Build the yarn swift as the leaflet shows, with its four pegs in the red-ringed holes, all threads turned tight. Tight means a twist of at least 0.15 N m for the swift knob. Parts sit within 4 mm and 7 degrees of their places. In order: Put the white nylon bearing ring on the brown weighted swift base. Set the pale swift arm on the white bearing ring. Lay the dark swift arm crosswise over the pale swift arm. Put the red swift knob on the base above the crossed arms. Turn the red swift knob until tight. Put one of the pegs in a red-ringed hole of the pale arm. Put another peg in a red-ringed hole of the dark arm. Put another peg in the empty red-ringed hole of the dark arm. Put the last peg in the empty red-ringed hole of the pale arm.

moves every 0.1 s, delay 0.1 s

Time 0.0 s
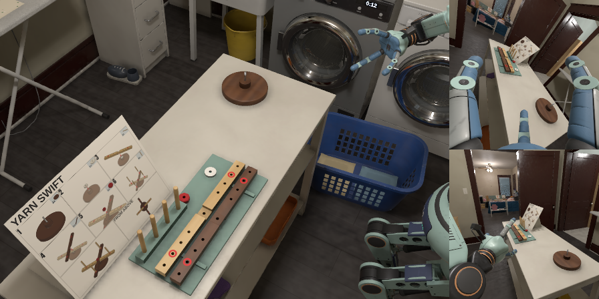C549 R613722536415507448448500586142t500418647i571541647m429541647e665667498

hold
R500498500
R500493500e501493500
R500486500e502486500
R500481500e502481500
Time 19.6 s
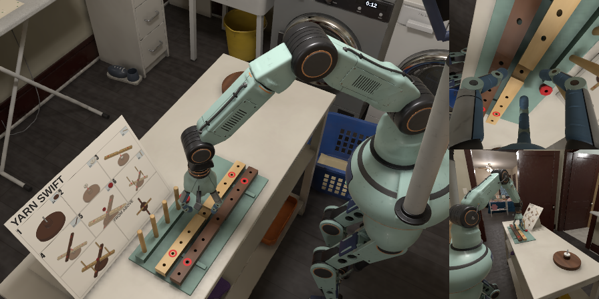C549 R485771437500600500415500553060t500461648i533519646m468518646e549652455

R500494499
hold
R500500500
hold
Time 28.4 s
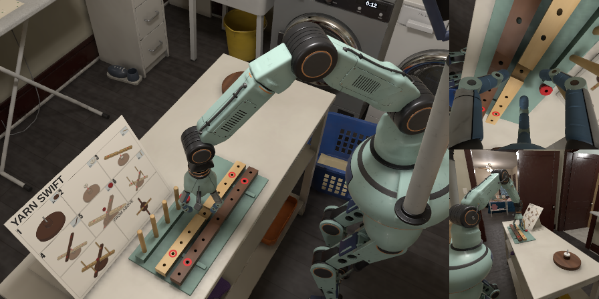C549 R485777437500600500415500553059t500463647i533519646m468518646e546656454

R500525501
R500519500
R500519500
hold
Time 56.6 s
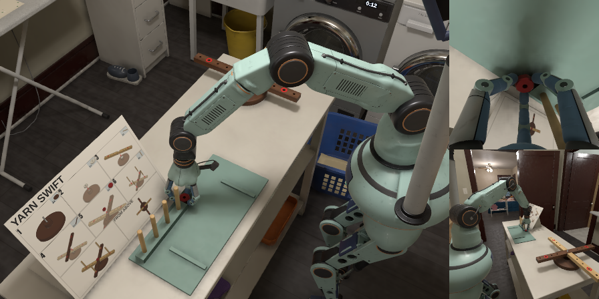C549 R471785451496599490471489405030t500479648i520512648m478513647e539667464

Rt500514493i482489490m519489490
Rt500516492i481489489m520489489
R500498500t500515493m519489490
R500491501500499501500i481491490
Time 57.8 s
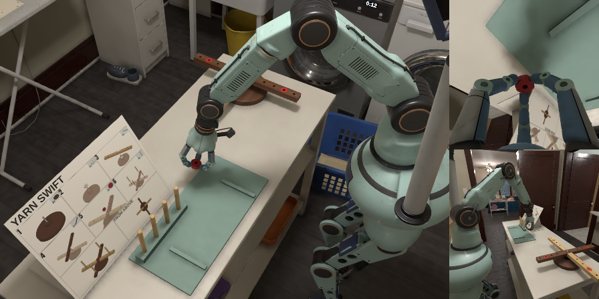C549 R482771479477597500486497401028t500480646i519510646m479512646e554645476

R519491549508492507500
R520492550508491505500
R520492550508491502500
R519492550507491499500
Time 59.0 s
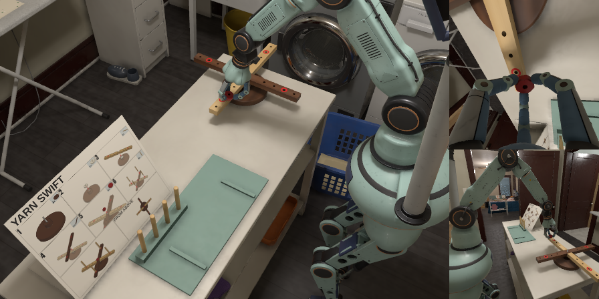C549 R508762546481598507529512405028t500480646i519511646m479512646e569640504

R518495552493491489500
R518496552492492488500
R518497550492493489500
R516499545494495492500
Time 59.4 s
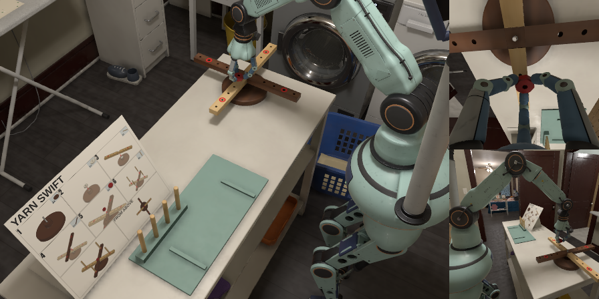C549 R517760568498600493542495409028t500480646i519511646m479512646e569651519

R513502536497496494500
R508505522498498496500
R504508511
hold
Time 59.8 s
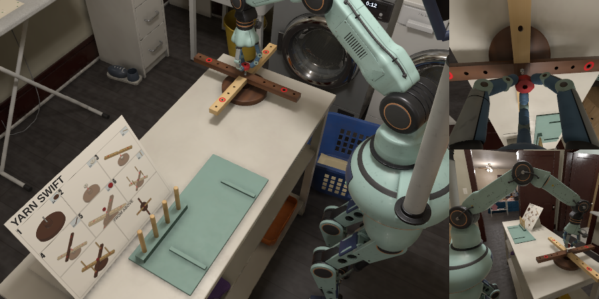C549 R521762579504599489544488411028t500480646i519511646m479512646e568660527

R500502500501499500500
hold
R500500500m520490490
hold
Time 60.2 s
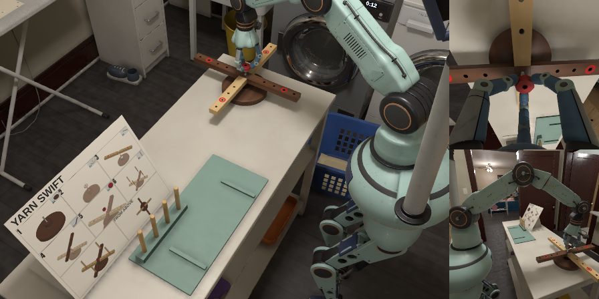C549 R522762579504599490545489411028t500480646i519511646m479512646e568660526

R500503501
R500507501
R500507501
R500505500
R500505500
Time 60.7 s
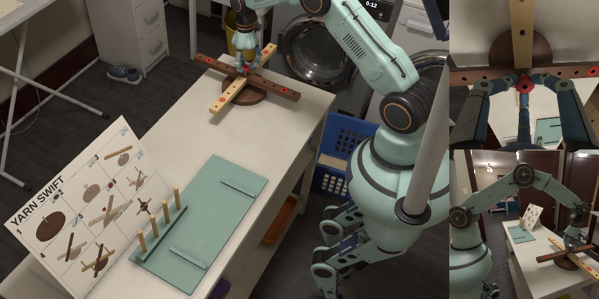C549 R522765579504599490545489411028t500480646i519511646m479512646e568661527

R500506500
R500506500
R500505500
R500503500
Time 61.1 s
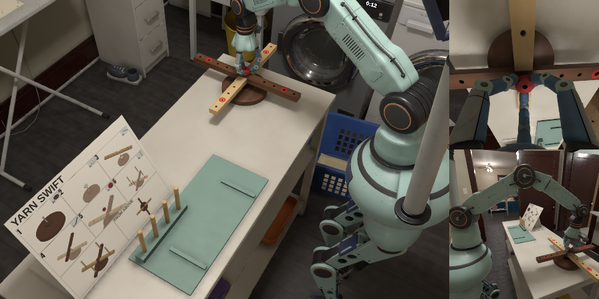C549 R522767579504599490545489411028t500480646i519511646m479512646e567662528

hold
hold
R500502499505500502500
R501501498510504504500
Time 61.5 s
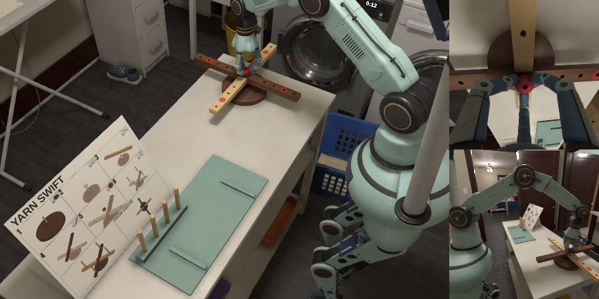C549 R522767579503600493545492411027t500481646i519511646m479512646e568661527

R501501498508522502500t500513494m520490490
R500501499503541500500
R500501500501550500500
R500501500501552500500
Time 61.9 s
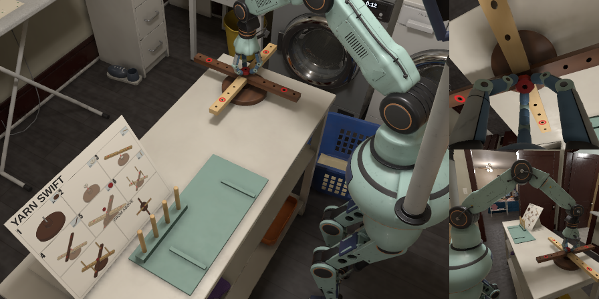C549 R522767579500600500495500400028t500480646i519510646m480512646e568657524

R499501500501552500500
R499501500500552500500i479493491
R499501500500551500500
R499501501500552500500
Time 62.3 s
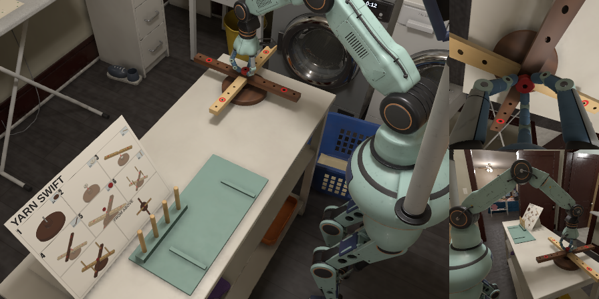C549 R522767579500600500426500433028t500480646i520510646m481513645e568657524

R499501501501552500500i478494490m517489491
R499501501501553500500
R499501501500551500500
R499501502500552500500
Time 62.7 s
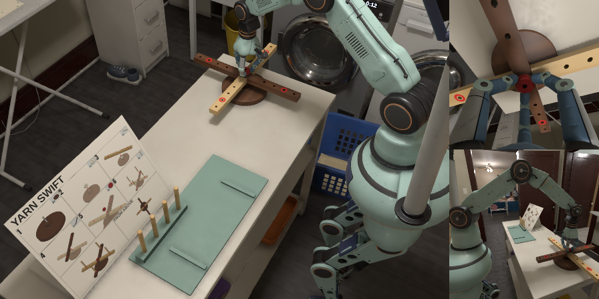C549 R522767579500600500400500504028t500480646i520511646m481512645e568657524

R499501502501552500500
R499500502501552500500
R499500502500552500500
R499500502500551500500
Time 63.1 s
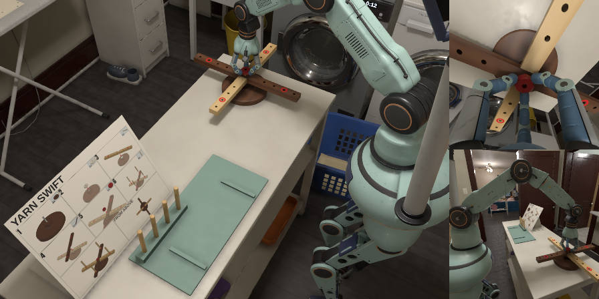C549 R522767578500600500432500573028t500479647i519510646m481512645e568657524

R500500503500553500500t500516493m516490492
R500500503500552500500
R500500502500552500500
R500500502500551500500
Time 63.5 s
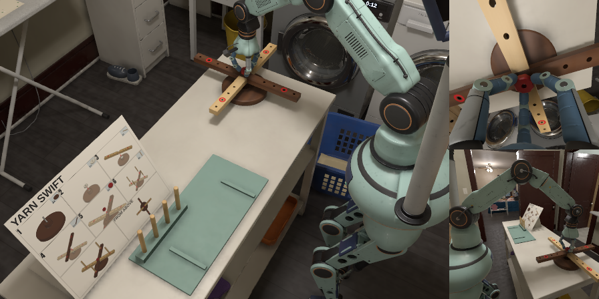C549 R521767578500600500504500600028t500479647i519510646m480511645e568657524

R501500502500552500500
R501500502500552500500
R501500502500552500500
R501500502500553500500
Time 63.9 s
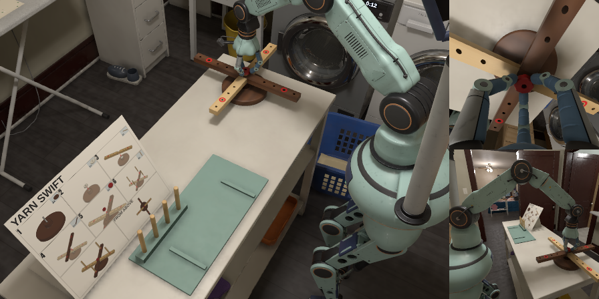C549 R521767579500600500574500568028t500479647i518511646m480511645e568657524

R501500501500552500500
R501500501500552500500t500516492i481493491m518491492
R501500501500551500500
R501500501500552500500
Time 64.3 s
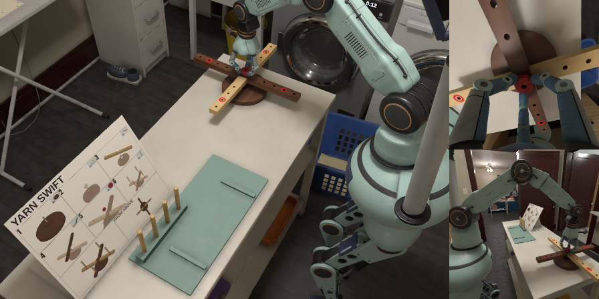C549 R521767579500600500600500496028t500479647i518511646m479511646e568657524

R501500500500552500500
R501500500500548500500
R501500500500529500500
R500500500501510500500
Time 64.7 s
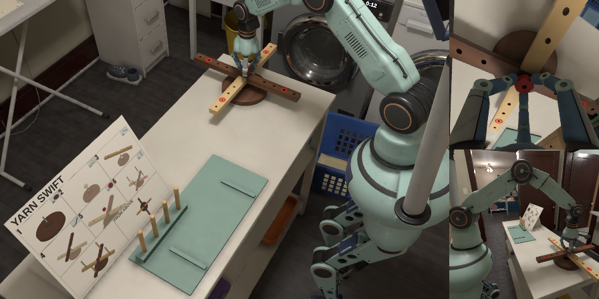C549 R522767579501600500578499437028t500479646i518511646m479511646e568657524

hold
hold
R500499500t500512495i486494494m514493494
R500499500500496500500t500504498i495498498m505498498
R500499500500478500500t500499500i501500500m499500500
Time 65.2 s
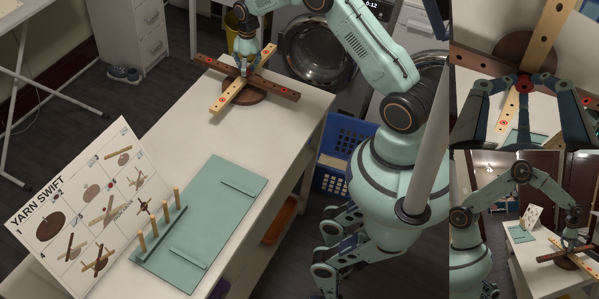C549 R522767579501600500577500436028t500479647i519511646m479511646e568657524

R500500500500459501500t500497500i503501500m498502500
R500500500500450501500t500495500i504502500m496503500
R501500500500449500500i503502500
R500500500500448500500t500496500m499501500
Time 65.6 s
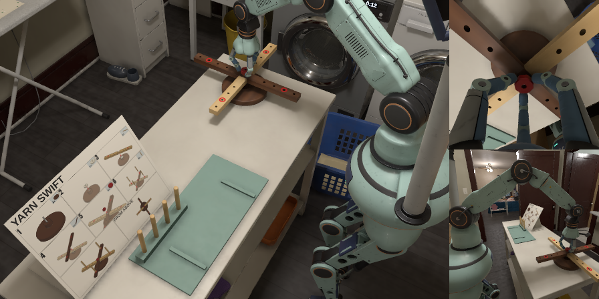C549 R522767579500600500600500492036t500475647i522513646m476513646e568657524

R500500500500448500500i502501500m501500500
R500500500500448500500
R500500500500449500500
R500500500500449500500
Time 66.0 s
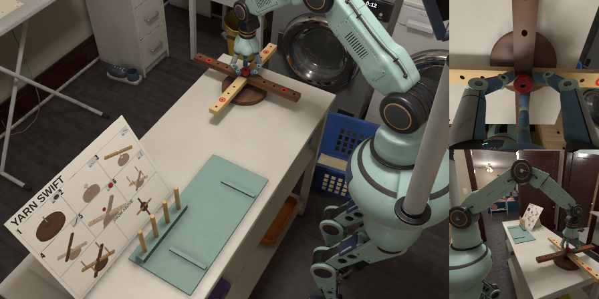C549 R522767579500600500576500565040t500472647i524514646m476514646e568657524

R500500500500448500500m500501501
R500500500500448500500
R500500500500449500500
R500500500500449500500
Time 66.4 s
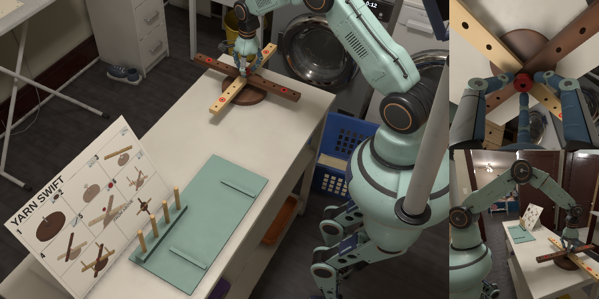C549 R522767579500600500507500600040t500472647i524514646m476514647e568657524

R500500500500449500500
R500500500500448500500
R500500500500448499500
R500500500500449499500
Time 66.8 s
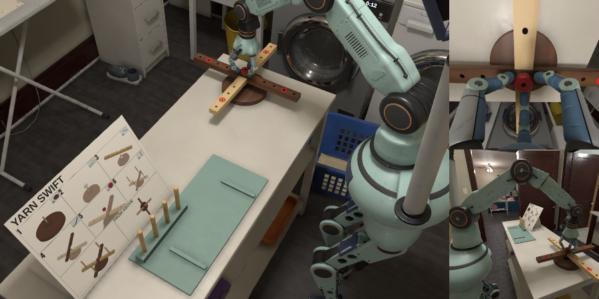C549 R522767579500600500434500575040t500472647i524514646m476515647e568657524

R500500500500449500500
R500500500500448500500
R500500500500448500500
R500500500500448500500
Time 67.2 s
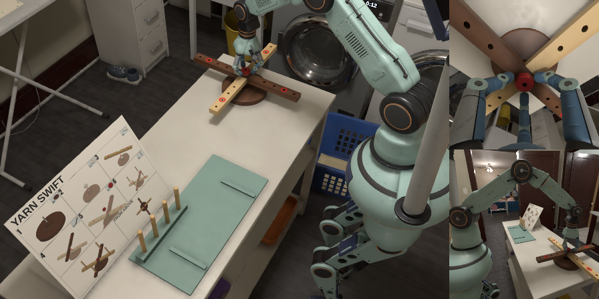C549 R522767579500600500400500507040t500472647i524514646m476515647e568657524

R500500500500448500500
R500500500500448500500
R500500500500449499500
R500500500500449499500
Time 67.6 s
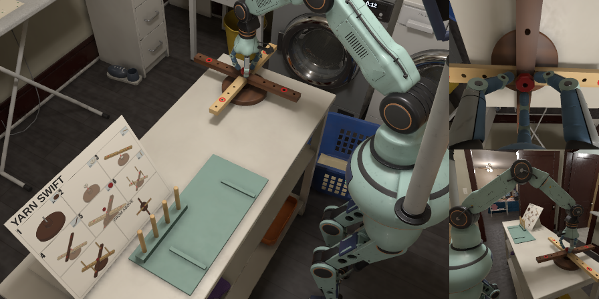C549 R522767579500600500425500434040t500472647i524514646m476515647e568657524

R500500500500449500500
R500500500500448500500
R500500500500448500500
R500500500500448500500
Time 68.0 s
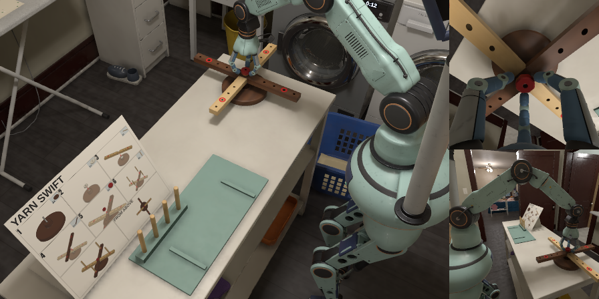C549 R522767579501600500493500400040t500472647i524514646m476515647e568657524

R500500500500452500500
R500500500500470500500
R500500500500489500500
hold
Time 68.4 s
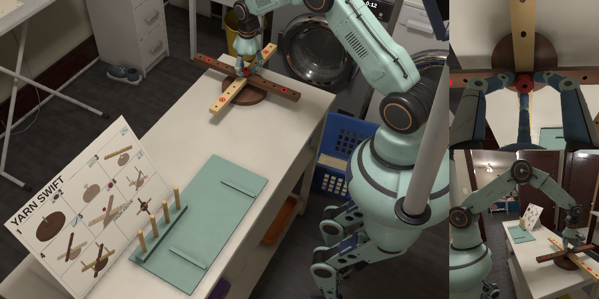C549 R522767579500600500547500412040t500472647i524514646m476515647e568657524

hold
Rt500506500i496498501m505497500
hold
Ri496498500m505497500
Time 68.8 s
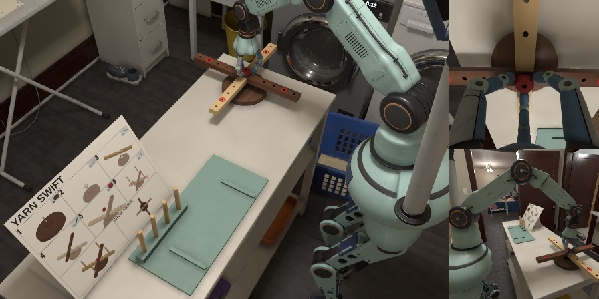C549 R522767579500600500548500412034t500476647i522513647m478513647e568657524

Rt500506500i495497500m501499500
Rt500505500i495497500
Rt500501499i498499499m503498499
Rt500506496i491495495m511493495
Rt500511494i486491492m517490492
R500500500500504500500i486492493
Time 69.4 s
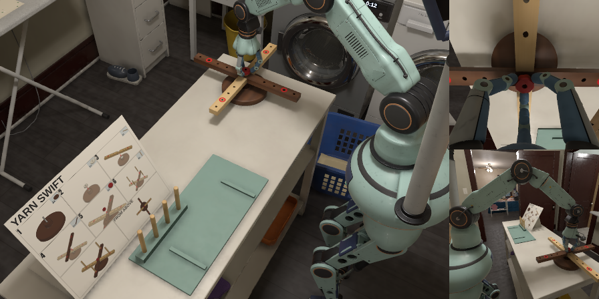C549 R522767579500600500548500412029t500479646i519511647m479512647e568657524

R500500500500522500500
R500500500500541500500
R500499500500550500500i485492493
R500499500500551500500t500513494i483492491m517489491
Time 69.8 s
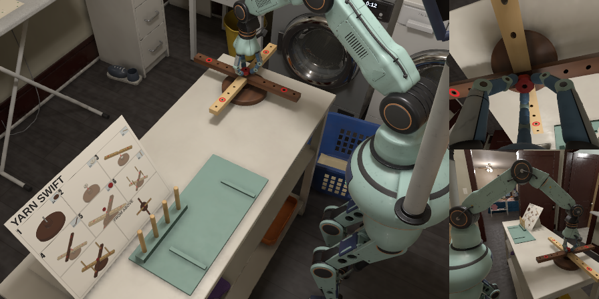C549 R522767579500600500507500400028t500480646i519511646m481512647e568657524

R500500501500551500500t500514494i481491490m519488490
R500500501500551500500t500515493i480490489
R499499501500552500500t500514494
R499500501501551500500m518487490
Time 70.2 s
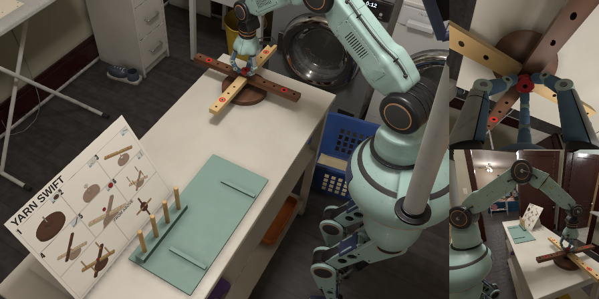C549 R522767579500600500435500424027t500480646i519510646m481512647e568657524

R499500501501552500500
R499500501500552500500
R499500501500551500500i479492489
R499500501500551500500
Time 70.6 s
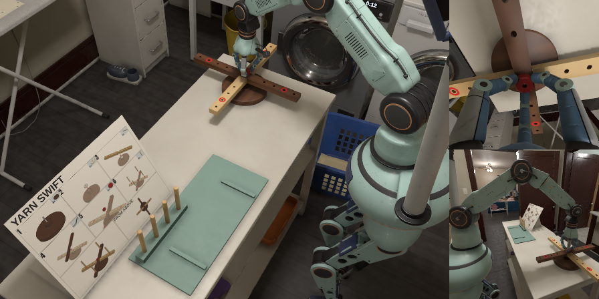C549 R522768579501600500400501492027t500479646i520510646m482512646e568657524

R499500501501552501500
R500500502501551501500
R500500502500552500500
R499500502500552500500
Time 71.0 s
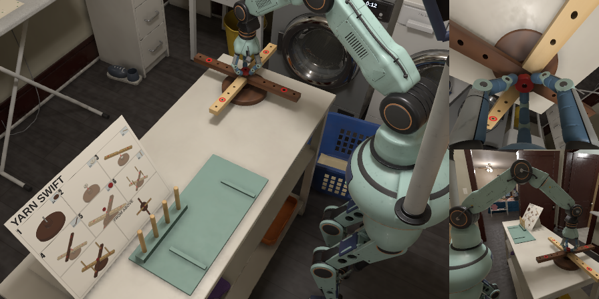C549 R522768579500600500424500565027t500479646i520510646m481511646e568657524

R500500502500551500500
R500500502500551501500
R500500502501551500500
R500500502501551500500
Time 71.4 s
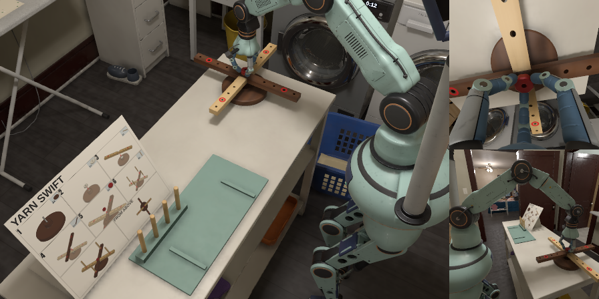C549 R522768579500600500491500600027t500479646i519510646m481511646e568657524

R500500502501552500500t500516493i480493490
R501500502500552500500
R501500502500551500500
R501500502501551500500
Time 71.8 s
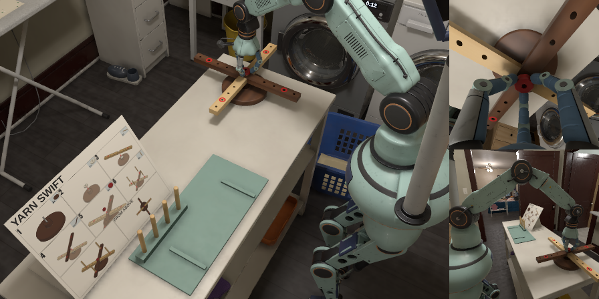C549 R521768579501600499565500576027t500479646i519510646m481510647e568657524

R501500501501551500500
R501500501500551500500
R501500501500551500500
R501500501501551500500
